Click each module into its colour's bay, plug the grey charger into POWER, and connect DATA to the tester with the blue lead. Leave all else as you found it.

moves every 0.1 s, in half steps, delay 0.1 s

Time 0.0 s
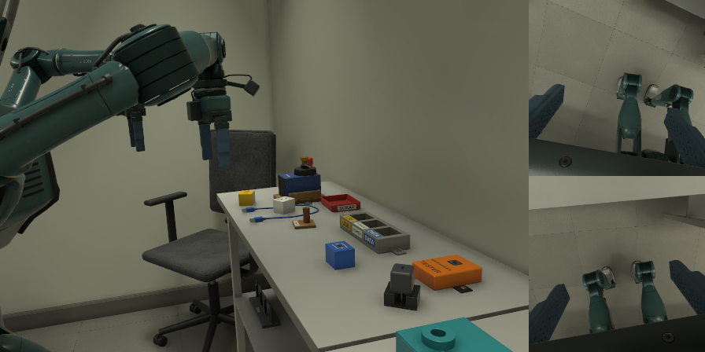C512 R472538461500600500539500408110e466494387 L415536524501600499538499408110e344479548

hold
B503502503
B511507510
B522514520
B533520530
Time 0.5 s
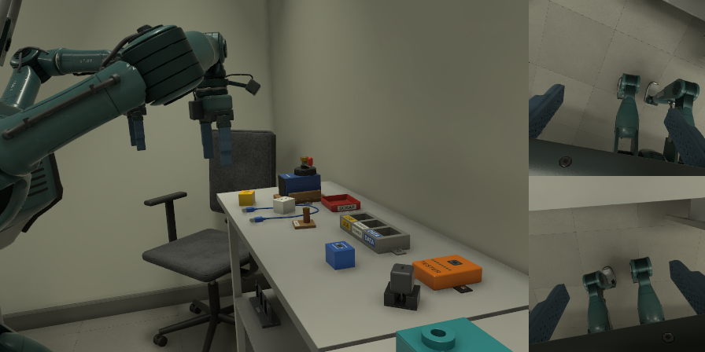C512 R474538468500600500542500409110e470494395 L415536530501600500541499409110e343479552

B542526538
B548531543
B552534547
B553535549
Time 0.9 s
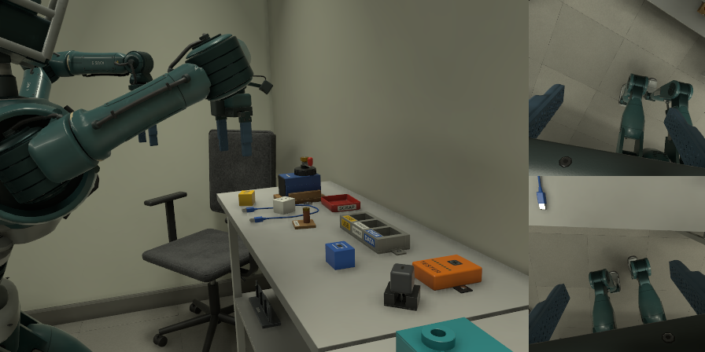C512 R481538503500600500553500415110e487494429 L415536556501600500552499415110e341479569

B552534548
B549532546
B543528541
B536523534
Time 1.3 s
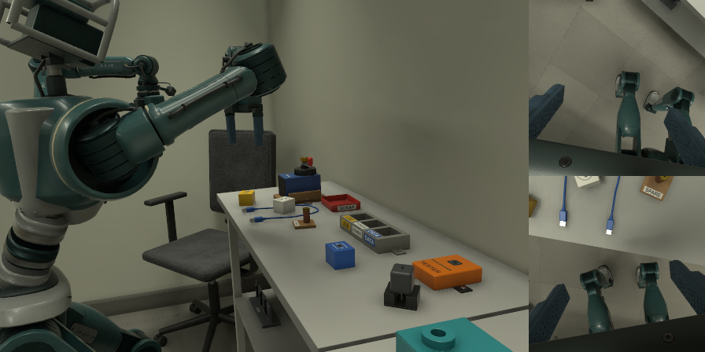C512 R483538540500600499564500423110e499494468 L411536584501600499564499423110e335479586

B527517525
B517510515
hold
hold
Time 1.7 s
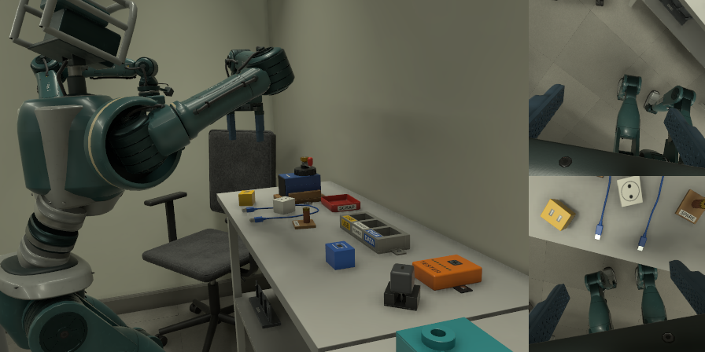C512 R483538555500600499568500427110e503494483 L408536594501600499568499426110e333479593

hold
hold
hold
hold
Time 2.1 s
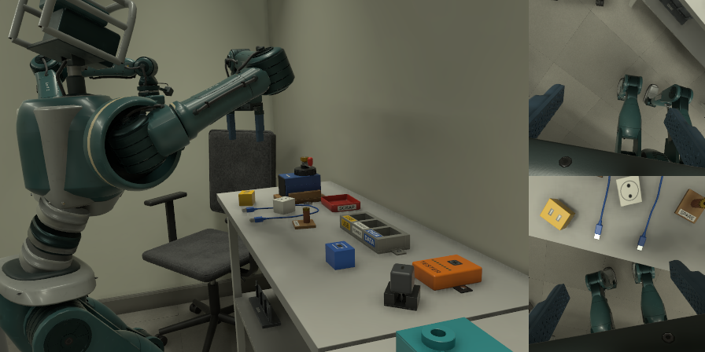C512 R483538554500600500568500427110e503494482 L408536594501600500567499426110e333479592

R500502502500502500496
R499514514500510500500
R495528526500518500494
R494540536500526500500
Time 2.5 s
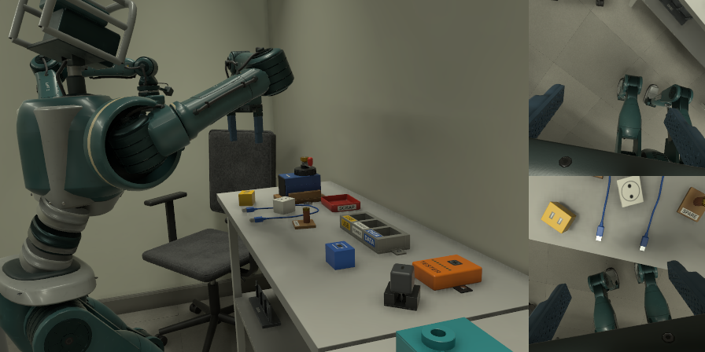C512 R483541556500600499563500422100e502495485 L408536594501600500567499426110e333479592

R495546544500532500494
R495550546500534500500
R493548546502534500494
R493550546502536500500
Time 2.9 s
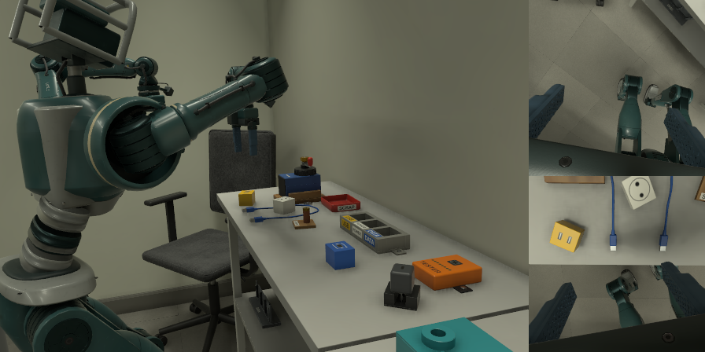C512 R481551566499600500542500409088e499500493 L408536594501600500567499426110e333479592

R493550546500534500493
R493548546500534498500
R495548546502534498494
R495548546502534500500
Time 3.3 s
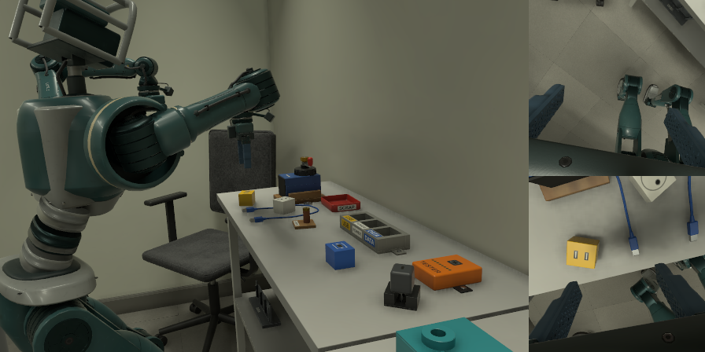C512 R480562576500600500516500401075e494505503 L408536594501600500567499426110e333479592

R493550544500534500492
R493552544500534500500
R494552542502532500500
R496548534502524500500
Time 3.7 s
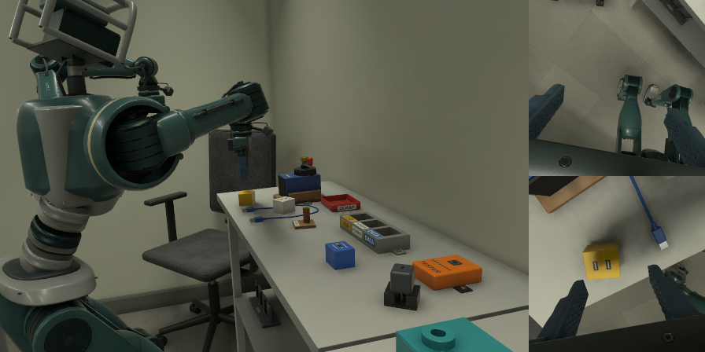C512 R478573586499600500491500400067e487513511 L408536594501600500567499426110e333479592

R498538522500514498500
R499522510500506498500
hold
R500500500
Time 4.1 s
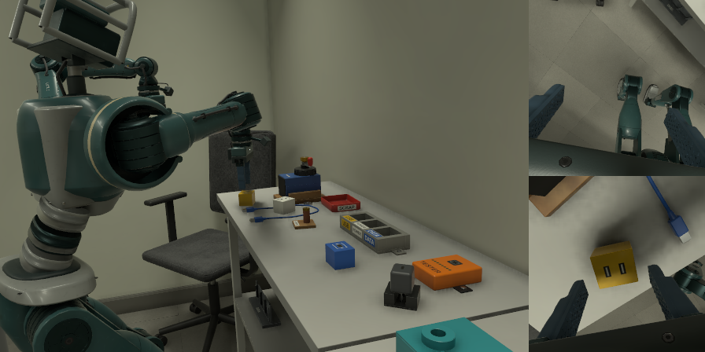C512 R478578589500600500484500401067e484516514 L408536594501600500567499426110e333479592

hold
R500502500
R502514500
R506530501
R504534500500502500500
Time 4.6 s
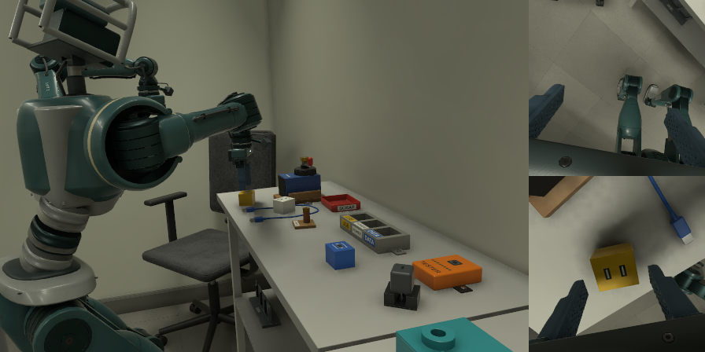C512 R479581589500600500484500401067e484518514 L408536594501600500567499426110e333479592

R502530502
R500518502500500500500
hold
hold
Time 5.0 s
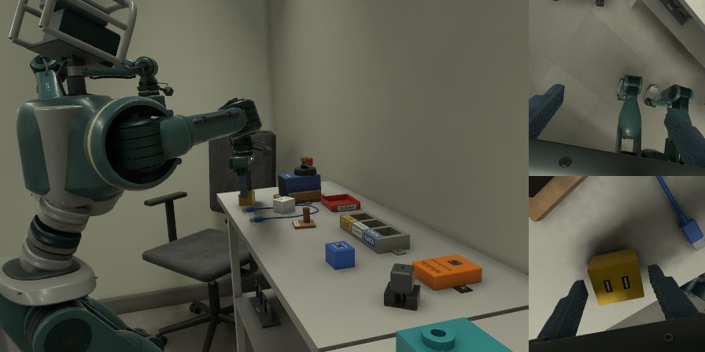C512 R479586589500600500483500401067e484521515 L408536594501600500567499426110e333479592

R500498498500500500471
hold
hold
hold
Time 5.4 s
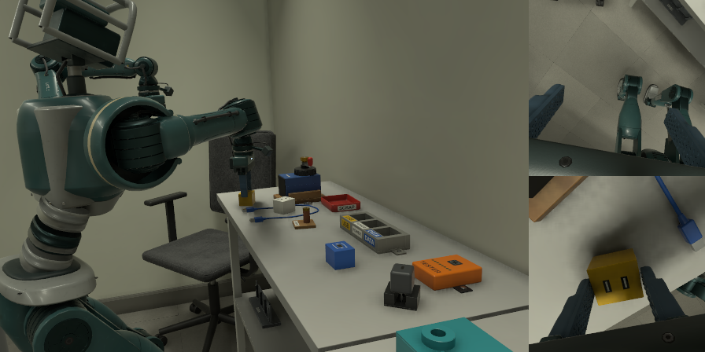C512 R479586589500600500483500401049e484520515 L408536594501600500567499426110e333479592

hold
hold
R500496500
R504470498
R511444491500498500500
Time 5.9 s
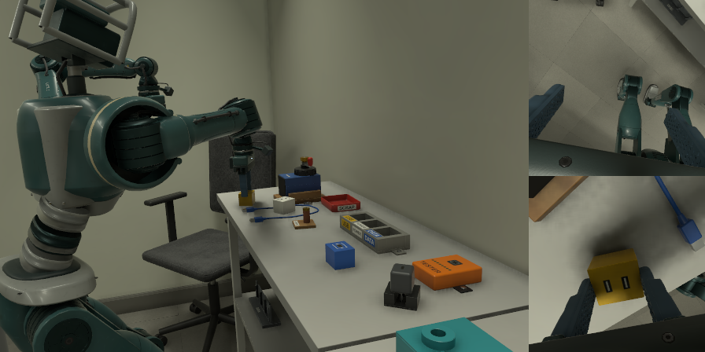C512 R479583589500600500483500401048e484519514 L408536594501600500567499426110e333479592

R531436469500494500500e532454467
R552444445500492500500
R570462429500490502500
R577482422500488502500
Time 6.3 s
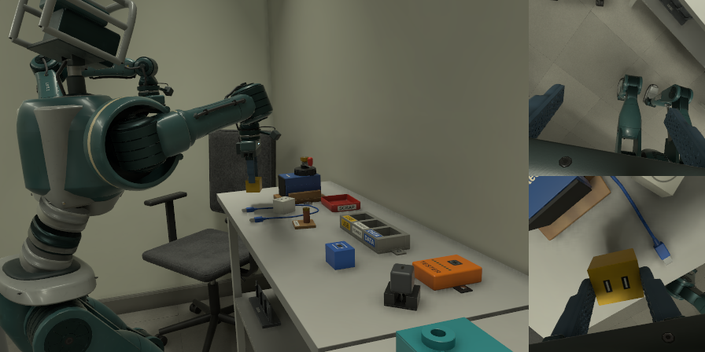C512 R489572578500600500489500401048e495510504 L408536594501600500567499426110e333479592

R579492420500488500500
R577494420498488500500
R577494420498486500500
R577494420498486500500
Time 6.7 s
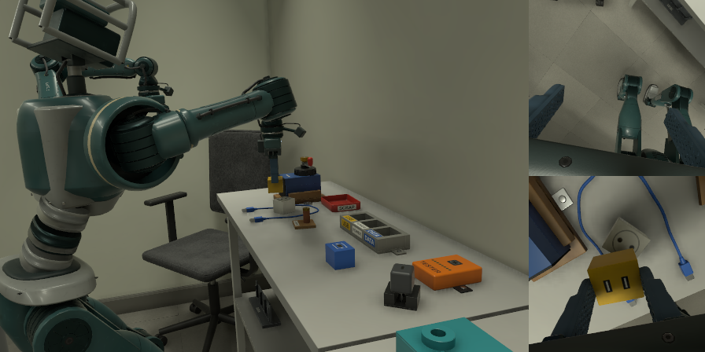C512 R507570561500600500499500400048e506509486 L408536594501600499567499426110e333479592

R577494420498488500500e528492423
R579494420500488500500
R579494420500488500500
R579494420498488500500
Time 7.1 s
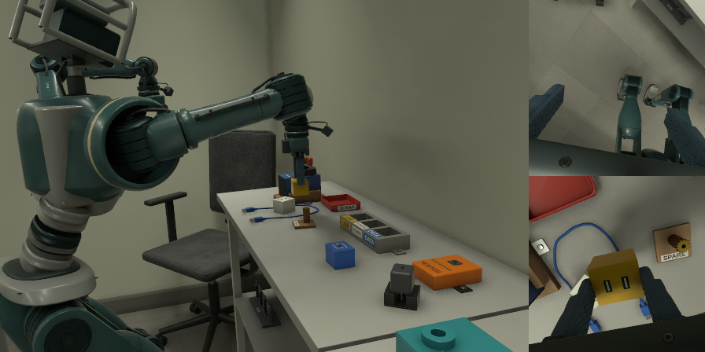C512 R524569544500600501509501400048e512509469 L408536594501600499567499426110e333479592

R577492420498488500500
R577492420498488498500
R577494420500488498500
R577496422500488500500e503502452
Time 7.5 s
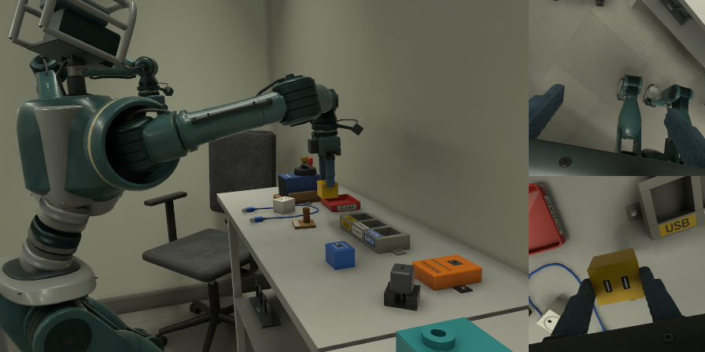C512 R541567526500600500518500402048e515511456 L408536594501600500567499426110e333479592

R572502425498488500500
R563510432498490500500
R543526452498494500500
R525536474500496500500
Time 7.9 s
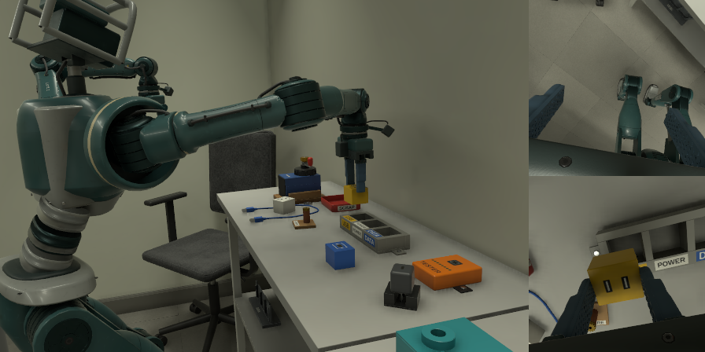C512 R554570513500600500525500403048e515513449 L408536593501600500567499426110e333479592

R511526489
hold
hold
hold
R496510502
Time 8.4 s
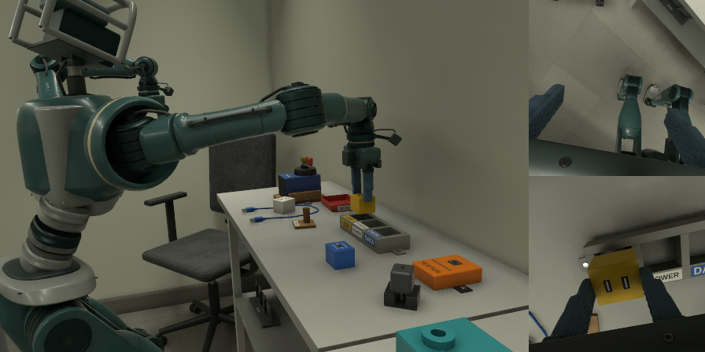C512 R555573511500600500526500403048e515514448 L408536594501600500567499426110e333479592

R494522501
R496530502
R500534500
R500534500
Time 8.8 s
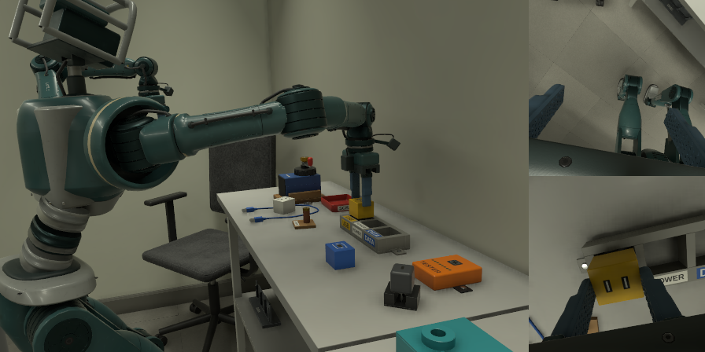C512 R555578511500600500525500403048e515516448 L408536594501600500567499426110e333479592

R500536502500500500500
R498534502
R498530500
R498538500
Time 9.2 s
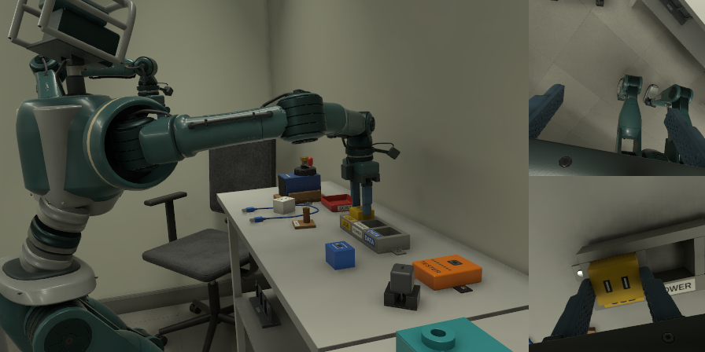C512 R555582511501600500525500403048e516518448 L408536593501600500567499426110e333479592

R498544500
R498542500
R496530500
hold
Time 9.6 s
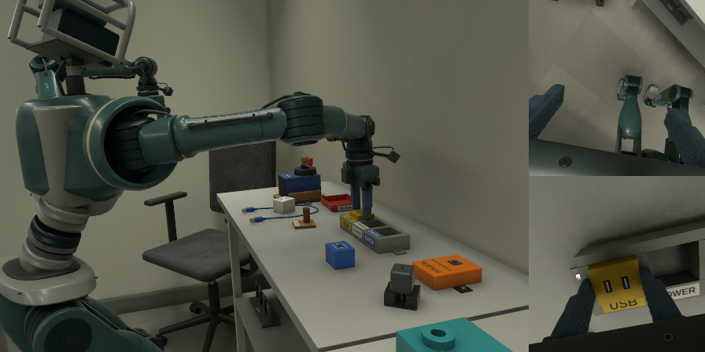C512 R555584511501600501525500403048e516519448 L408536593501600500567499426110e333479592

hold
R498522500
R498512502
R498504502
R498498502
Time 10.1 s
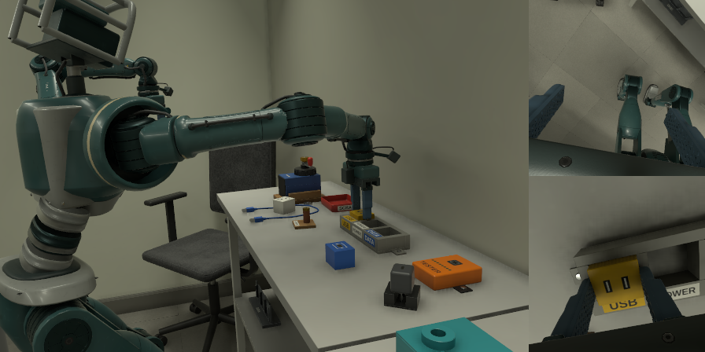C512 R555584511501600500525500403048e516519448 L408536593501600500567499426110e333480592

R498496502
hold
hold
R498496502500500502510
R498496502500500502505
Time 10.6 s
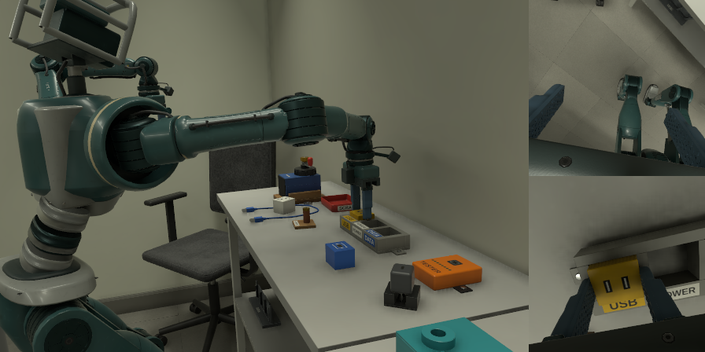C512 R555584511500600500525500403048e516519448 L408536594501600500567499426110e333479592

hold
R500500500
R498488504500502500500
R493464509500506500500
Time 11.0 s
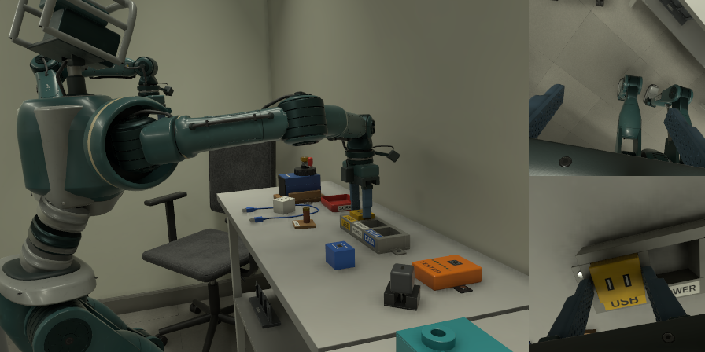C512 R555583511500600500525500403053e516518448 L408536594501600500567499426110e333479592

R479454526500514500500e497472512
R459466546500526500503
R448484557500534500504
R446494559500538500500
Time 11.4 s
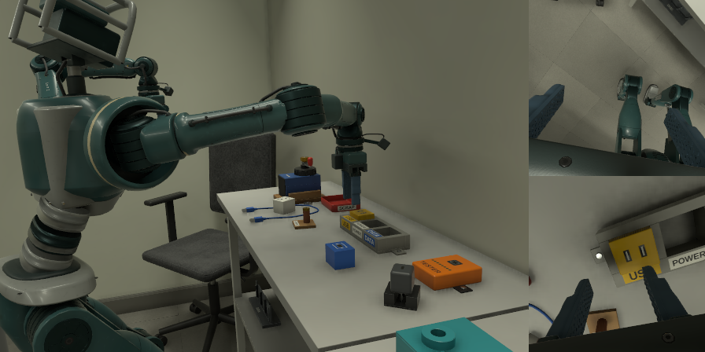C512 R547576520500600500507500400057e515514452 L408536594501600500567499426110e333479592

R445498561500538500500
R445500561500538500500
R443500560502538500504
R443500560502538500500
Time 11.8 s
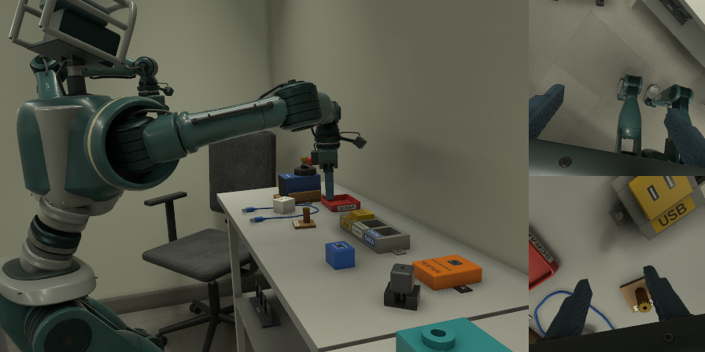C512 R535575533500600500479500402061e514512461 L408536594501600500567499426110e333479592

R443500560500538500500e491490551
R445500561500538500500e487486549
R445498561502536500503
R446500559502538500500
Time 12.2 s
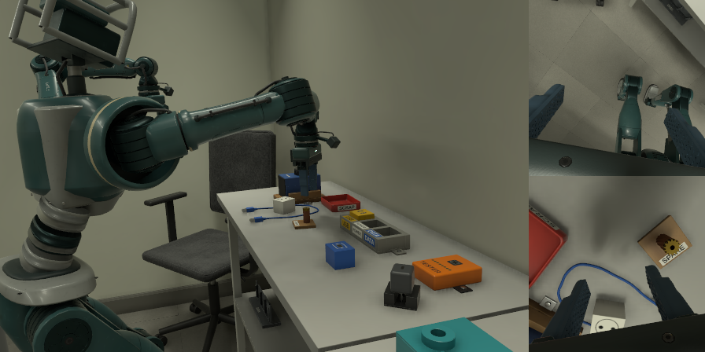C512 R522575546500600500452500412064e512510472 L408536594501600500567499426110e333479592

R446502559500538500500
R445502561500538500500
R452508553502532500500
R464516538502524500500
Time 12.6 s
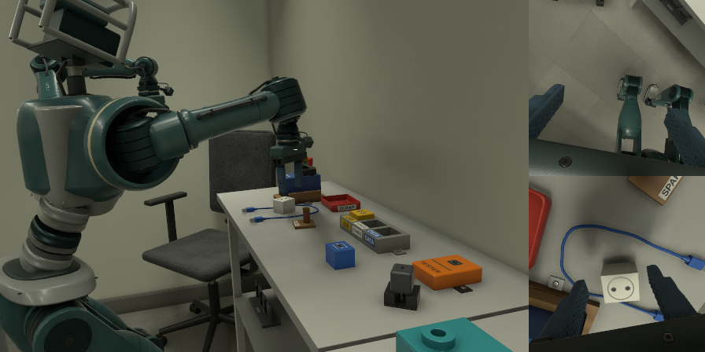C512 R511576558500600500430500428064e508510484 L408536594501600500567499426110e333479592

R480516522500514500503
R491508509500506500500
R498502502
hold
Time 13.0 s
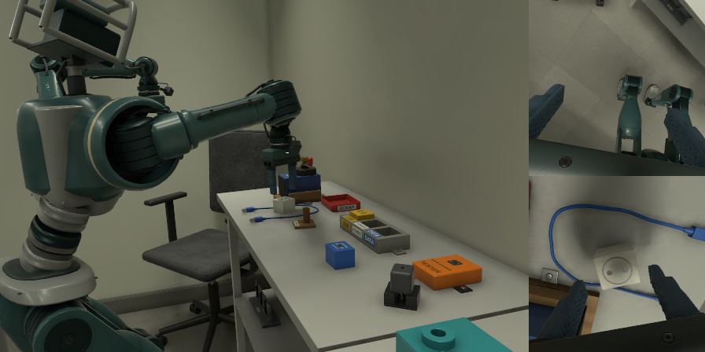C512 R508578561500600500426500433067e506511487 L408536594501600500567499426110e333479592

hold
hold
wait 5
R500516498
R500532498
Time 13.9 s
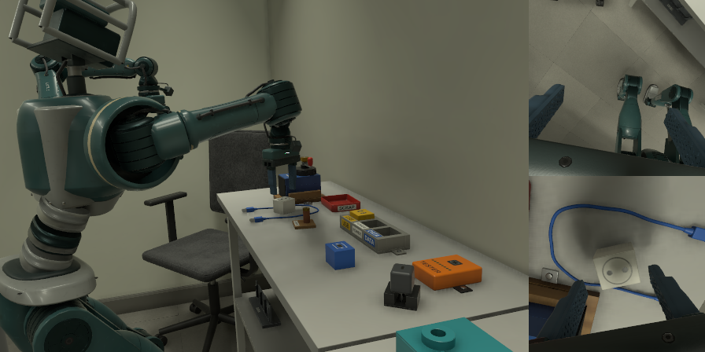C512 R508579561500600500426500433067e506512487 L408536594501600500567499426110e333479592

R500536498
R500530498
R500518500
R500506500
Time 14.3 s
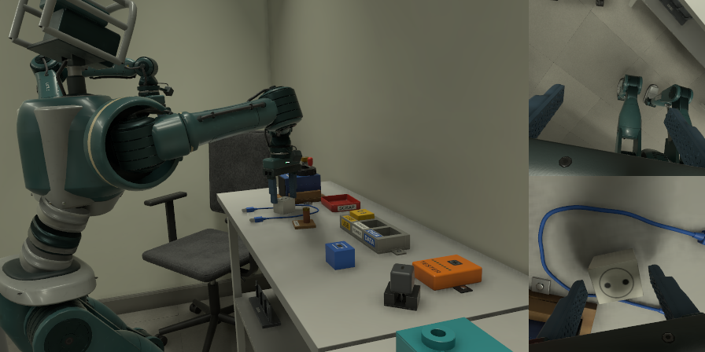C512 R508585561500600500426500433067e507515487 L408536594501600500567499426110e333479592

hold
R500500500500500500470
hold
hold
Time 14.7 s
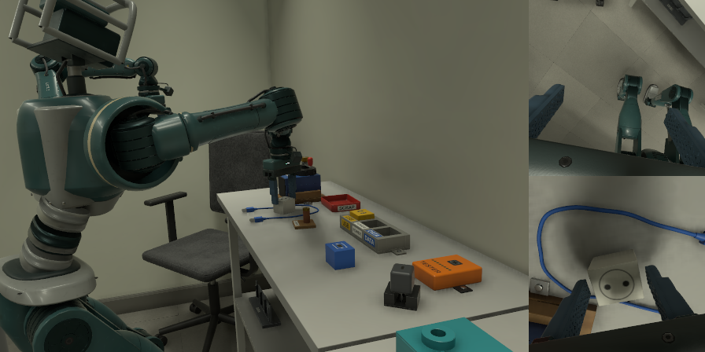C512 R508586561500600500426500433052e507515487 L408536594501600500567499426110e333479592

hold
hold
hold
R500494500
R500470498
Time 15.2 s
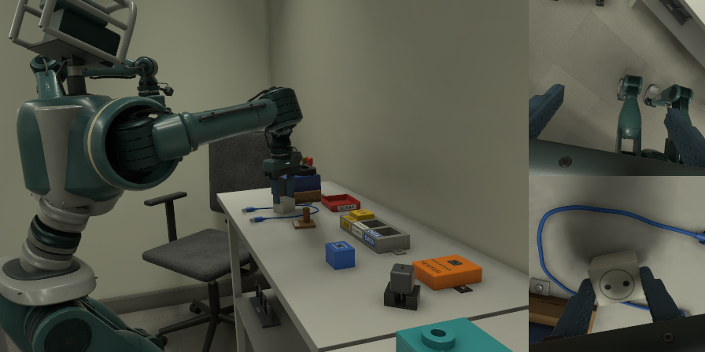C512 R508585561500600500426500433048e507515487 L408536594501600500567499426110e333479592

R503442494500498500500e499466490
R516422480500490500500e503456474
R532420461500482500500
R547444441500472500500
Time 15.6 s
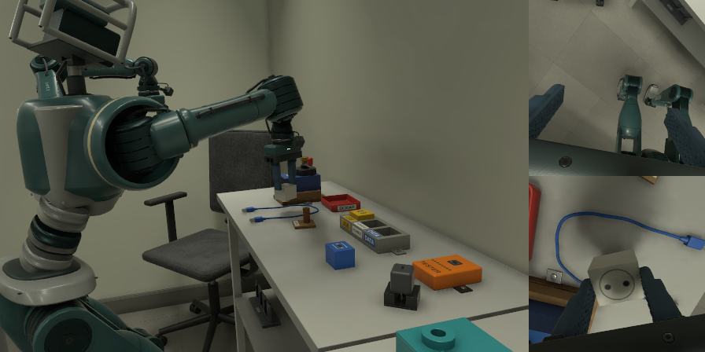C512 R510573558500600500429500429048e507509485 L408536594501600500567499426110e333479592

R556474427500466500500
R561492422498464502500
R560496424498462500500
R558498424498462500500
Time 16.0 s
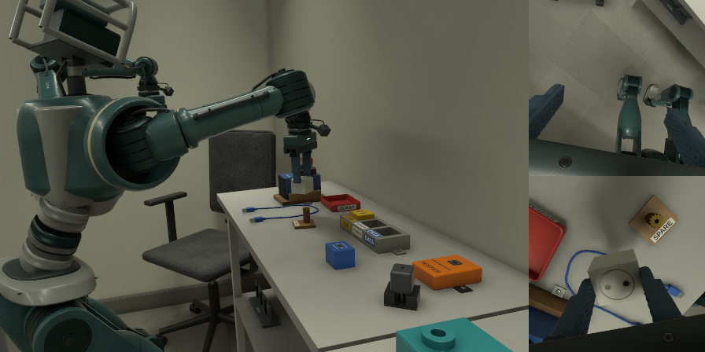C512 R524567540500600500453500412048e513507466 L408536594501600499567499426110e333480592

R561498422498462500500
R561498422500464500500
R561500420500464500500e503504436
R559498422498462500500
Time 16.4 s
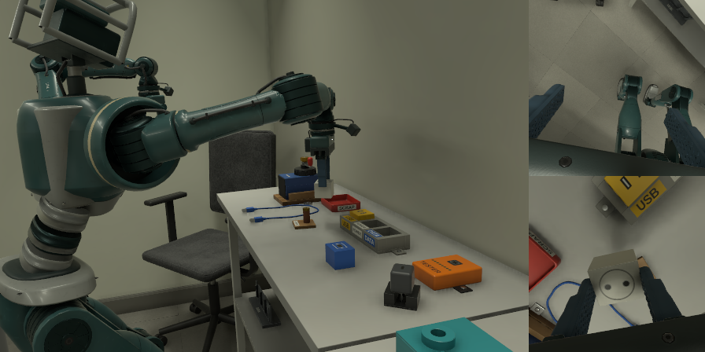C512 R537567523500600501479500402048e514509452 L408536594501600500567499426110e333479592

R558498424498462500500
R560498424500462500500
R559502422500462500500
R556508426498464500500
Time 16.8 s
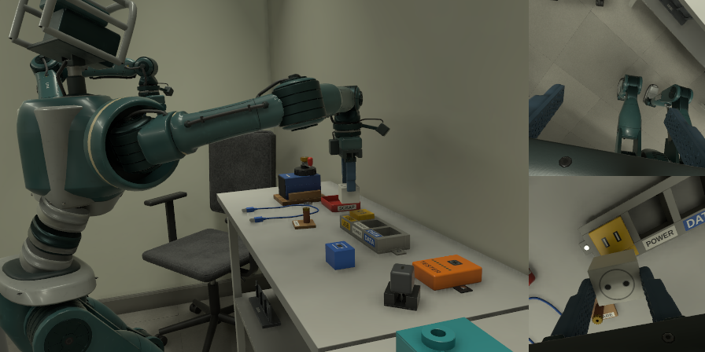C512 R550566506500600501507501400048e514512441 L408536594501600500567499426110e333479592

R551516433498468500500
R535528453498478500500
R519536474500488500500
R507526491500494498500
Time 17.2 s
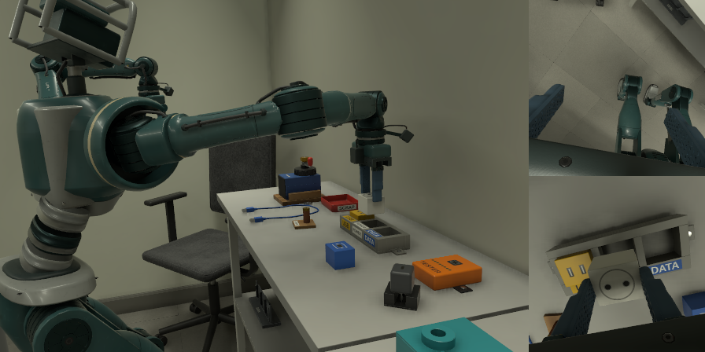C512 R558572496499600500524500403048e514515436 L408536594501600500567499426110e333479592

hold
hold
hold
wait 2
R502512502
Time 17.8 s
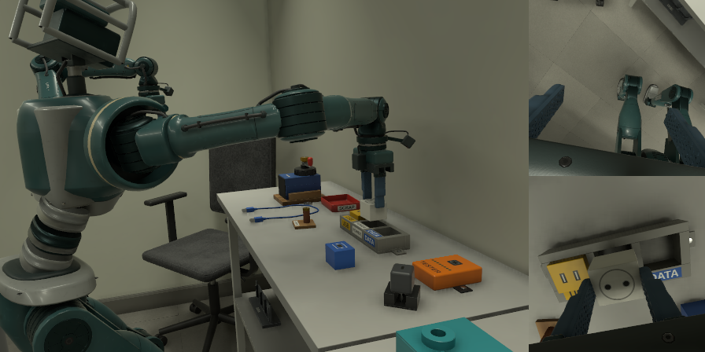C512 R559573496500600500525500403048e514515436 L408536594501600500567499426110e333479592

R502524502
R502532502
R502532500e502504504
R500532500
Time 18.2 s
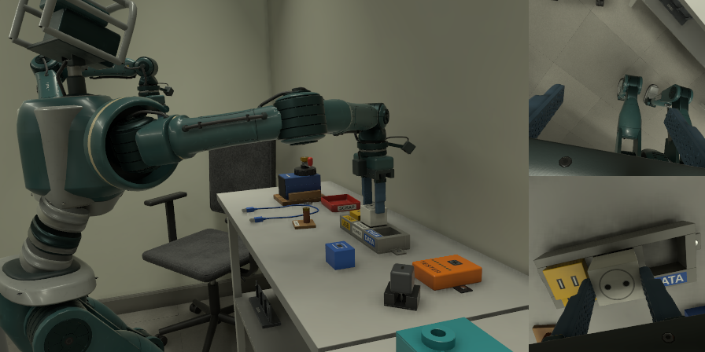C512 R559578496500600500525500403048e514517437 L408536594501600500567499426110e333479592

R500530500
R500532500
R498530498
R498536498
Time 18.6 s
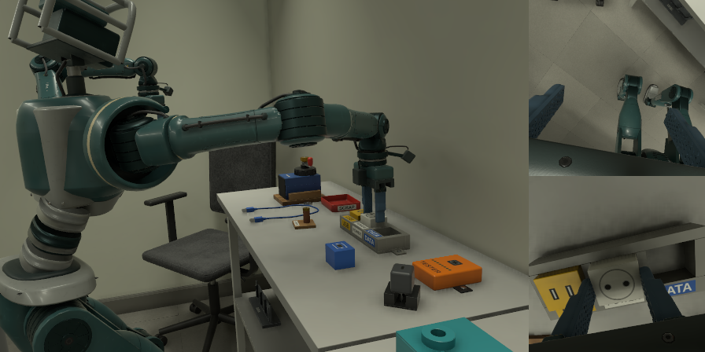C512 R559582496501600500525500403048e514518437 L408536593501600500567499426110e333479592

R498538498
R498530498
hold
hold
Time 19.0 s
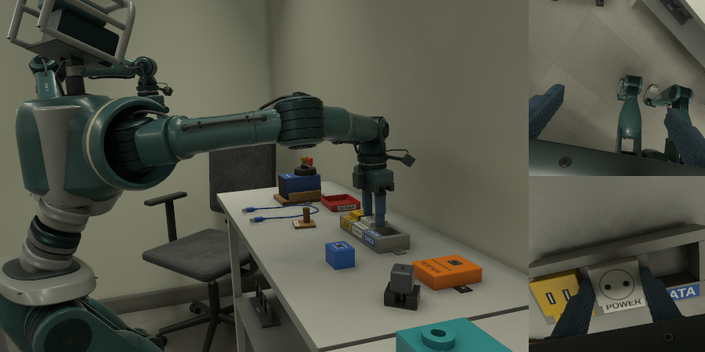C512 R559584496501600501525501403048e514519437 L408536593501600500567499426110e333479592

R498522498
R498514500
R500504500
R500498500
R500496500
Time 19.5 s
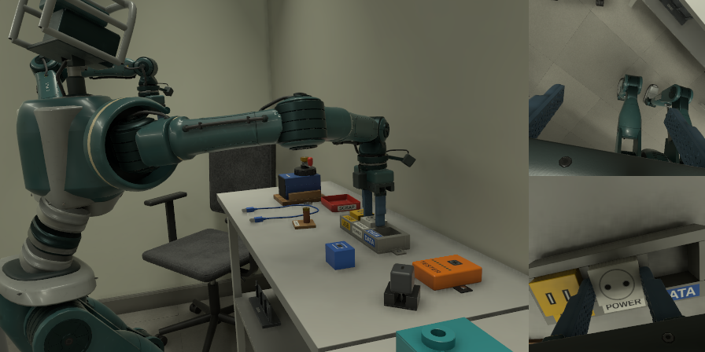C512 R559584496500600501525501403048e514519436 L408536594501600500568499426110e333480592

hold
hold
R500496502498500500510
R500496500498500500505
hold
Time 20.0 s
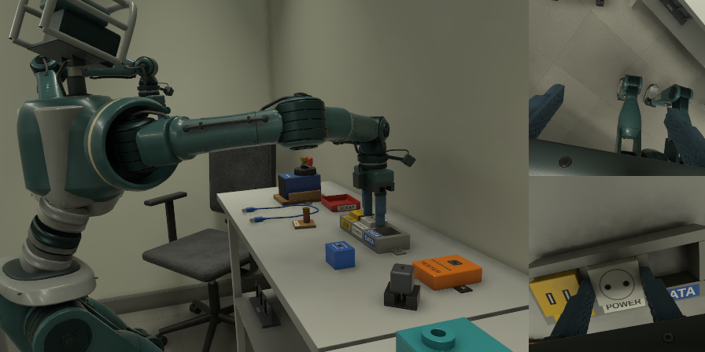C512 R559584496501600500525500403057e514519437 L408536594501600500567499426110e333479592

hold
R498488500
R496464498
R486450480500500500503
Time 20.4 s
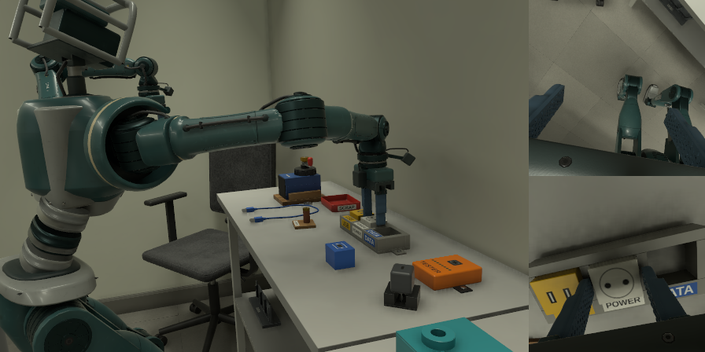C512 R559582496500600500525500403053e514517436 L408536594501600500567499426110e333479592

R467454452
R453472429500500502503
R446490420
R442502417500500500503
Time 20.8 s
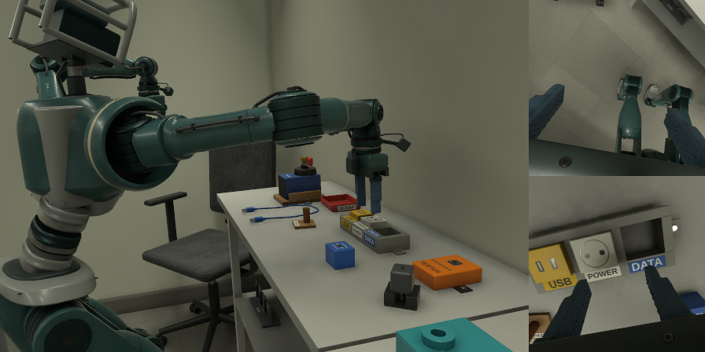C512 R551573485500600500525500403059e509518420 L408536594501600500567499426110e333480592

R442504417
R444506418500500502504
R446510422500500502500
R453514435
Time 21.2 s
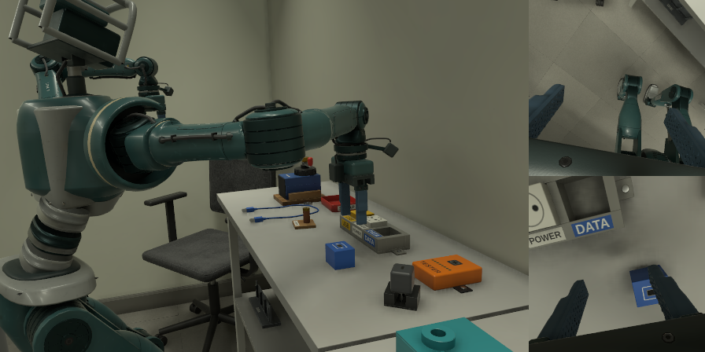C512 R539575467500600500525500403066e497524401 L408536594501600499567499426110e333480592

R467518454
R483518474
hold
hold
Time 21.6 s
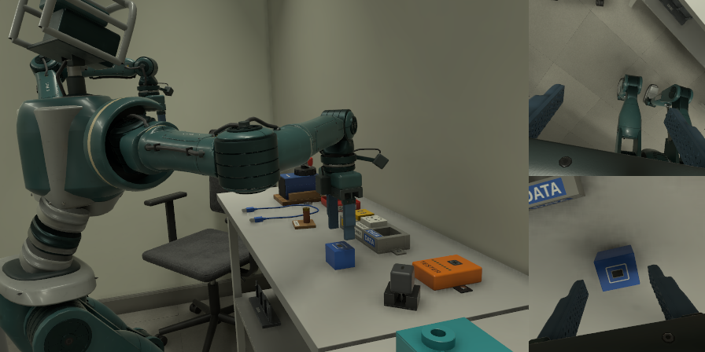C512 R533578458500600500525500403066e492527395 L408536594501600500567499426110e333480592

R500500500
hold
R500510500
R498526502
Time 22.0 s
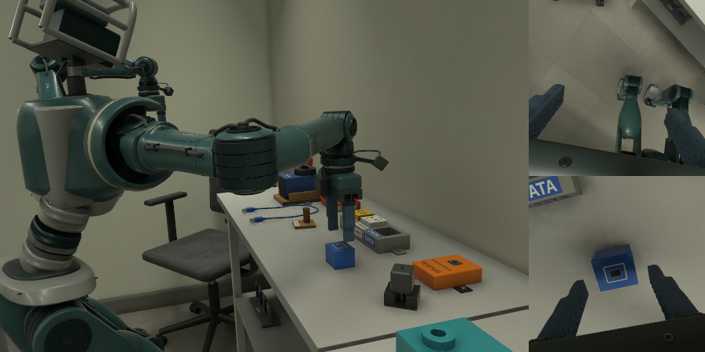C512 R533579458500600500525500403066e492527396 L408536594501600500567499426110e333480592

R496536504
R496536502
R498524500
R500512500
